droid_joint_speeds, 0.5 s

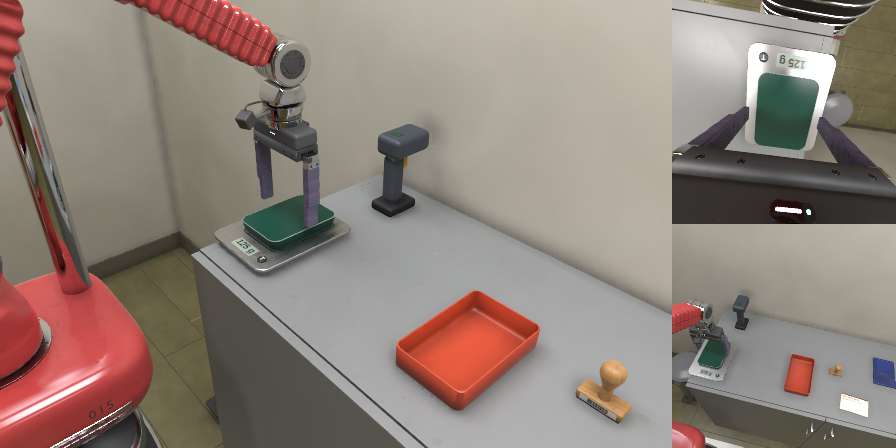R joints -84 19 104 0 57 -6, 73 524 69, 0 0 -100, -100 0 0, 128. Camera 812 1 591, -64 56 -53, 66 76 0

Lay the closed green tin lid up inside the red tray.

[0.00, 0.05, 0.03, -0.01, -0.07, 0.01, 0.21]
